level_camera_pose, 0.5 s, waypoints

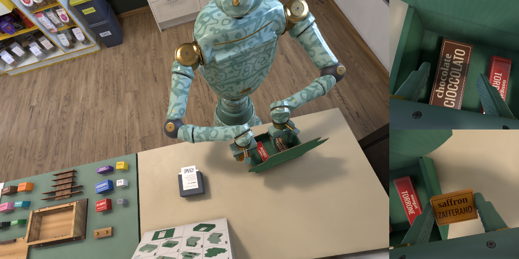R 65 939 259, 5 99 -16, -94 -1 -33, 59. L 263 987 328, 16 89 -43, -94 0 -34, 70. Base. Camera 1061, -17 90 40, 98 19 0
R516735315505599484406499467059 L566747332516589457406500466070 B500500500

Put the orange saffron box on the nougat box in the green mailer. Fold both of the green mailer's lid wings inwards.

R540735322505598484406500467057 L579733335505587451401497486050
